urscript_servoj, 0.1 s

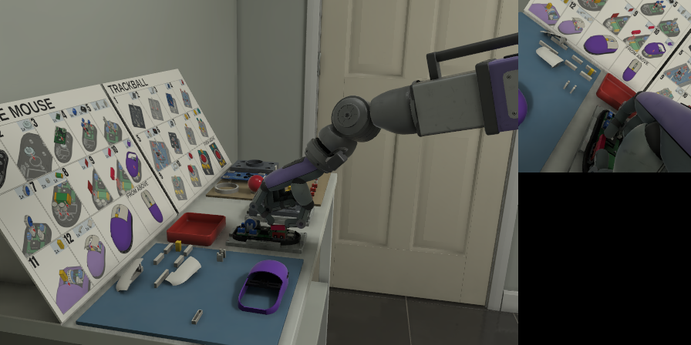R joints 2 75 70 19 -38 -25, 691 36 37, 3 6 -100, 97 22 4, 2, tips 18 31 104, 18 64 105, 7 32 71, -8 29 64, -17 31 57. Torso joints 698. Base. Camera 338 726 371, 48 -83 -29, -87 -50 1
servoj([0.0299, 1.3018, 0.070, 0.3329, -0.6654, -0.4357])
rq_move(250)
set_thumb([0.018, 0.031, 0.104])
set_index([0.018, 0.064, 0.105])
set_middle([0.007, 0.032, 0.071])
set_ring([-0.008, 0.029, 0.064])
set_little([-0.017, 0.031, 0.057])
set_torso([0.698])
set_base([0.000, 0.000, 0.0000])

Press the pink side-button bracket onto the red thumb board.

servoj([0.0353, 1.3002, 0.072, 0.3473, -0.6701, -0.4542])
rq_move(255)
set_thumb([0.018, 0.034, 0.103])
set_index([0.019, 0.059, 0.103])
set_middle([0.007, 0.032, 0.070])
set_ring([-0.008, 0.029, 0.063])
set_little([-0.016, 0.031, 0.058])
set_base([0.000, 0.000, -0.0001])
